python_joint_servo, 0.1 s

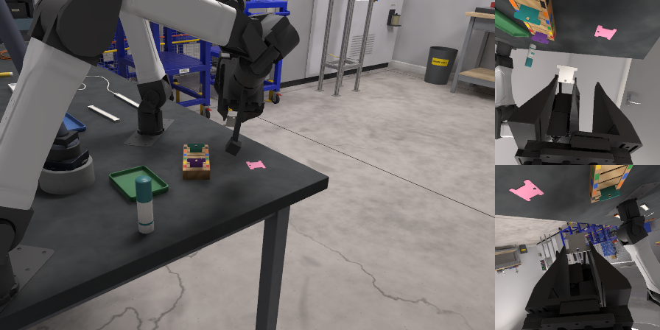R joints 49 30 79 36 44 -39, 304 145 116, -29 77 -57, -95 -28 10, 37. L joints -5 -15 127 54 35 -68, 305 207 118, 21 -80 -56, 95 30 -7, 60. Camera 435 -665 409, -11 89 -44, 99 15 5
right.servo_j([0.863, 0.525, 1.380, 0.628, 0.766, -0.675])
right.gripper.move(0.037)
left.servo_j([-0.092, -0.256, 2.221, 0.937, 0.616, -1.191])
left.gripper.move(0.060)

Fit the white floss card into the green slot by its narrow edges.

right.servo_j([0.936, 0.542, 1.303, 0.772, 0.918, -0.670])
right.gripper.move(0.027)
left.servo_j([-0.235, -0.156, 2.047, 1.164, 0.604, -1.458])
